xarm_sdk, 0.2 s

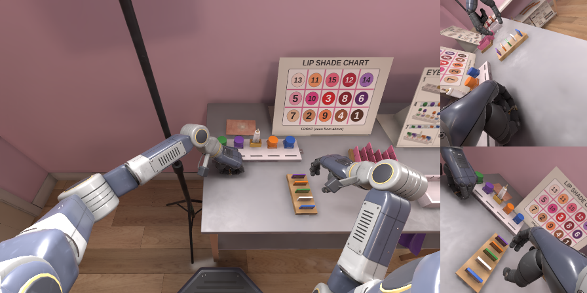R 404 -309 97, -1 0 -100, 98 19 -1, 43, tips 14 18 124, 23 76 125, 7 76 126, -10 40 66, -21 39 60. L 487 -38 -4, 3 0 -100, 0 100 0, 0, tips 18 -37 106, 19 -55 108, 7 -43 68, -10 -40 60, -21 -40 55. Base. Head 0 53. Camera 108 -1 662, 60 0 -80, 0 -100 0
right.set_servo_cartesian([404.2, -309.5, 96.8, -179.6, 0.0, 101.0])
right.set_gripper_position(378)
right.move_thumb(14.4, 18.4, 124.0)
right.move_index(23.5, 76.0, 125.2)
right.move_middle(6.6, 76.3, 125.8)
right.move_ring(-9.7, 40.3, 66.2)
right.move_little(-21.4, 38.8, 59.9)
left.set_servo_cartesian([487.0, -37.6, -3.8, 179.8, 1.5, 179.9])
left.set_gripper_position(0)
left.move_thumb(17.8, -36.7, 105.7)
left.move_index(19.0, -55.2, 107.6)
left.move_middle(6.5, -43.3, 68.2)
left.move_ring(-9.6, -40.0, 60.3)
left.move_little(-21.0, -39.8, 54.7)
base.move(0.0, 0.0, 0.0)
head.move(0.1, 52.7)

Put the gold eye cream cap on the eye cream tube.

right.set_servo_cartesian([404.1, -309.5, 96.8, -179.6, 0.0, 101.0])
right.set_gripper_position(382)
right.move_thumb(13.9, 18.1, 124.0)
right.move_middle(6.6, 76.2, 125.9)
right.move_ring(-9.7, 40.4, 65.7)
right.move_little(-21.2, 38.8, 60.0)
left.set_servo_cartesian([486.9, -37.0, -0.5, 179.8, 1.5, 179.9])
left.set_gripper_position(3)
left.move_thumb(17.9, -39.7, 104.6)
left.move_index(19.7, -52.7, 106.3)
left.move_middle(6.5, -43.2, 66.1)
left.move_ring(-9.6, -41.1, 58.7)
left.move_little(-20.9, -40.0, 53.2)
base.move(0.0, -0.1, 0.0)
